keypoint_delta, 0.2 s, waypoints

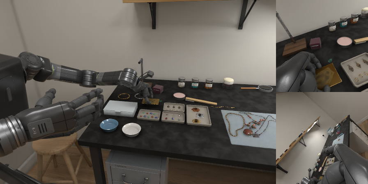R -156 202 408, 14 1 99, 99 1 -14, 96, tips 15 -12 123, 21 106 124, 4 106 125, -13 107 122, -28 104 102. L 56 515 924, 39 92 -9, -22 0 -98, 33, tips 16 -13 114, 16 -78 115, 6 -45 63, -10 -43 56, -22 -42 51. Camera 550, -1 45 89, 100 3 0

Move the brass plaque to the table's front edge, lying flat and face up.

R500500500 L509488471504501516497501486t501481496i502517495m500500501r500500500l500500500
